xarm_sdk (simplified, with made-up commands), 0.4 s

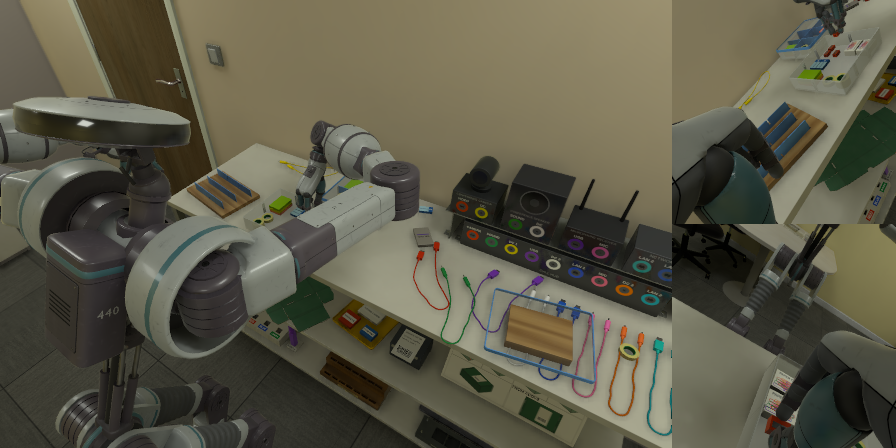R 654 52 83, -1 0 -100, -100 7 1, 1, tips 21 43 154, 24 74 155, 9 55 86. L 391 561 163, 0 -1 -100, -87 49 0, 45, tips 21 -13 153, 21 -102 155, 9 -55 93. Base. Camera -162 -665 943, 60 46 -65, 58 -82 -5
right.set_servo_cartesian([654.2, 52.4, 82.8, 179.6, 0.0, -94.2])
right.set_gripper_position(9)
right.move_thumb(21.2, 42.6, 153.5)
right.move_index(24.1, 74.0, 155.3)
right.move_middle(8.6, 54.6, 86.0)
left.set_servo_cartesian([391.1, 561.0, 162.6, 180.0, -0.4, -119.3])
left.set_gripper_position(318)
left.move_thumb(21.0, -13.3, 153.5)
left.move_index(20.7, -102.0, 155.1)
left.move_middle(8.7, -54.6, 93.0)
base.move(0.0, 0.0, 0.0)

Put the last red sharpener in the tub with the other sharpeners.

right.set_servo_cartesian([654.5, 53.3, 50.0, 179.6, 0.0, -94.7])
right.set_gripper_position(0)
right.move_thumb(21.5, 47.9, 152.0)
right.move_index(24.1, 68.6, 153.5)
right.move_middle(8.5, 54.5, 86.6)
left.set_servo_cartesian([391.2, 561.3, 162.4, 180.0, -0.4, -119.3])
left.move_thumb(21.1, -13.1, 153.5)
left.move_index(20.9, -101.4, 155.1)
left.move_middle(8.7, -54.6, 92.5)
base.move(0.1, 0.1, 0.0)
